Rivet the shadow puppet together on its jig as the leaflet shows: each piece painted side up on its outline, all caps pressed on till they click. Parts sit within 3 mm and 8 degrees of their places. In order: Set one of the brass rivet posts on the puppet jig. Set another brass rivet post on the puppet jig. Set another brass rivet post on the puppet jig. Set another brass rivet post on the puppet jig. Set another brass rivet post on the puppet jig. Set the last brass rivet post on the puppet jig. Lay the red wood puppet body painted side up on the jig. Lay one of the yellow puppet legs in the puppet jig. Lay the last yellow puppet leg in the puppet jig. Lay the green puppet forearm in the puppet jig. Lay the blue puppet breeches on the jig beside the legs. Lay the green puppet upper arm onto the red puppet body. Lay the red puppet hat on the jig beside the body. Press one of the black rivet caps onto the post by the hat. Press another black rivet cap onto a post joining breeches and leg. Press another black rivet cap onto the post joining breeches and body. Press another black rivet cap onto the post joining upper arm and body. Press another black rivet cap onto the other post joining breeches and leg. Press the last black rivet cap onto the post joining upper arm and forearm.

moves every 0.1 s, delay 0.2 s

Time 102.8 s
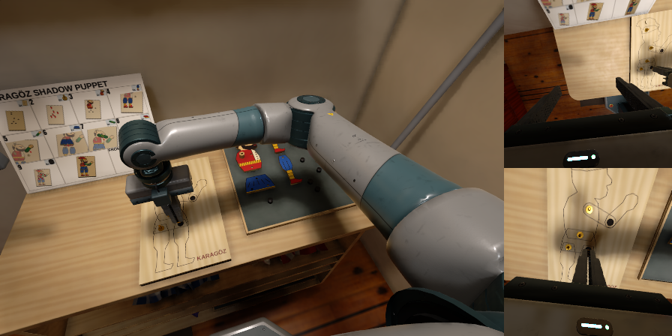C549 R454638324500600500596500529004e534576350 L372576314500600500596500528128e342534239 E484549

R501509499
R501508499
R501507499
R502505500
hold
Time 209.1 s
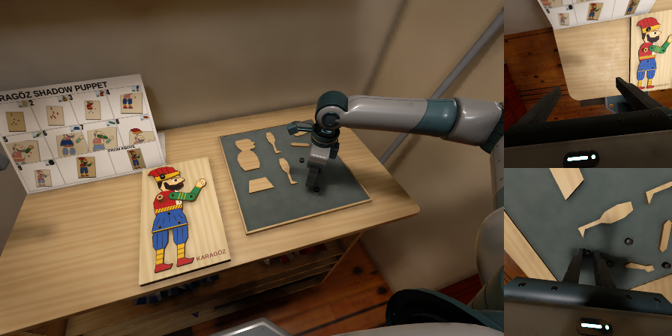C549 R549644363500600500532500595024e627565332 L372577314500600500596500528128e341535239 E484549

hold
hold
R500500499500500500475
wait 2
R501499499
hold
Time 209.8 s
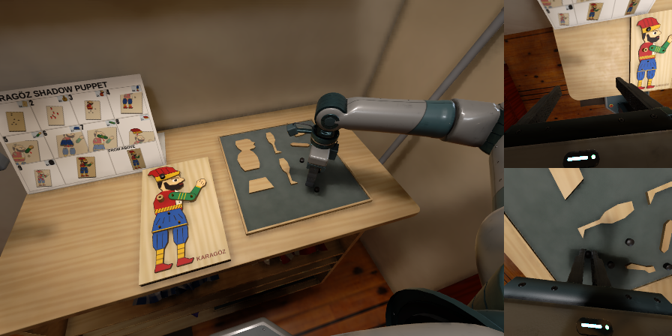C549 R549645363500600500532500595015e627565332 L372577314500600500596500528128e341535239 E484549

hold
R500490499
R500480499
R500469500
R500465499
R495469497
R488478494
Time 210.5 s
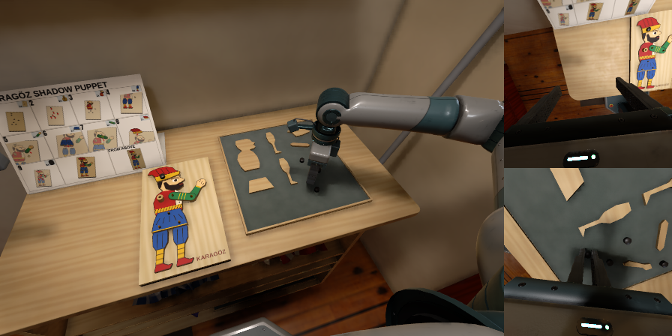C549 R549639363500600500532500595015e628563332 L372577314500600500596500528128e341535239 E484549

R474487490
R461494485e472500522
R448497480
R439499476
R434499474500500501500
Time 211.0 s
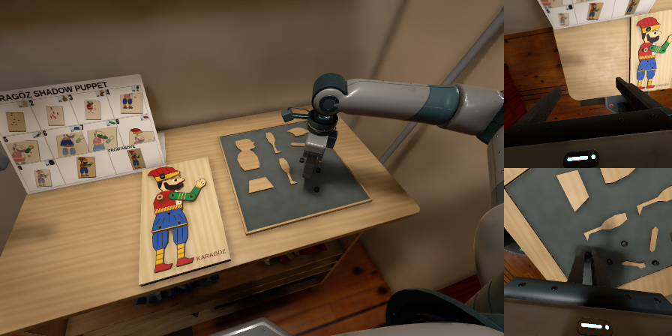C549 R539632359501600500532500595015e620561337 L372577314500600500596500528128e341535239 E484549

R433499473
R432499472
R432499472
R432499472e430506523
R432499473
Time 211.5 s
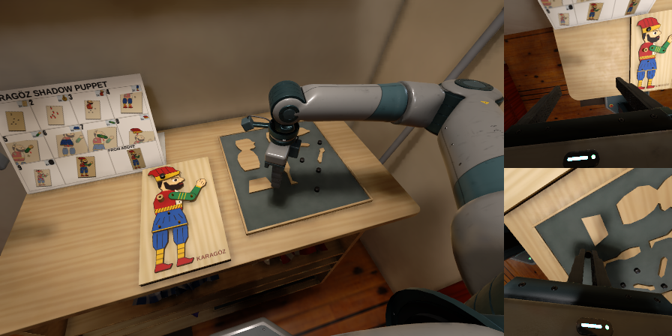C549 R515632350500600500532500595015e597565349 L372577314500600500596500528128e341535239 E484549

R431499473
R432499473
R432499472
R432499473
R432499473
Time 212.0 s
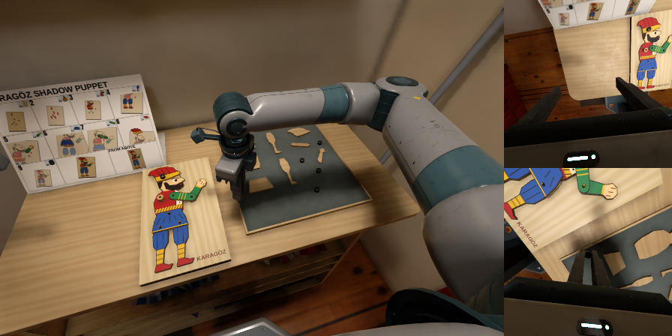C549 R488632339500600500532500595015e569567355 L372577313500600500596500528128e342535238 E484549

R432499473
R432499472e427500492
R433500473
R437504474
R443508477
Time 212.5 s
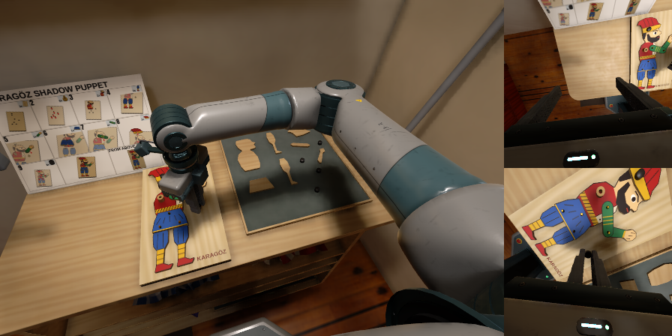C549 R462632329501600500532500595015e540568353 L372577313500600500596500528128e342535239 E484549

R456511482
R470511487
R483508492
hold
hold
